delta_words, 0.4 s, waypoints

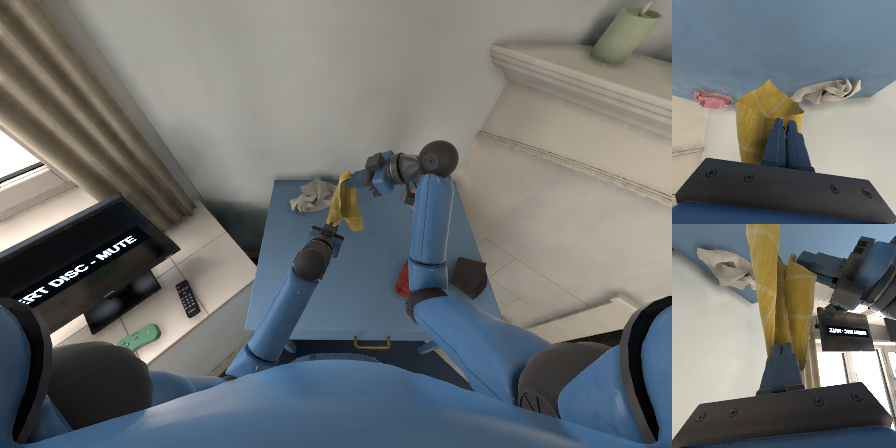R 38 472 449, -74 60 31, -32 10 -94, 2. L -11 651 418, 21 56 80, -93 -13 34, 6. Base. Head 0 56. Camera 979, 0 83 56, 100 0 0

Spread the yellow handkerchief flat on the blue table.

R left 8 down 4 near 6 tipaway 6 cw 1 tipright 10 close 2 L left 40 up 10 cw 6 tipleft 12 close 6 B500500500
